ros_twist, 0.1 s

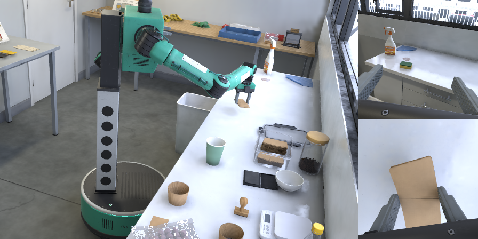R 667 -36 74, 0 0 -100, 100 8 0, 60. L 255 555 327, 100 -5 -7, -6 -100 -7, 110. Base. Camera -22 -2029 920, 14 89 -44, 99 -11 10

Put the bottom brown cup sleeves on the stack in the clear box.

right_twist: {linear: {x: 0.002, y: -0.107, z: 0.041}, angular: {x: -0.01, y: 0.00, z: -0.43}}
right_gripper: {position: 0.050}
left_twist: {linear: {x: 0.000, y: 0.000, z: 0.000}, angular: {x: 0.00, y: 0.00, z: 0.00}}
left_gripper: {position: 0.110}
cmd_vel: {linear: {x: 0.000, y: 0.000}, angular: {z: 0.00}}
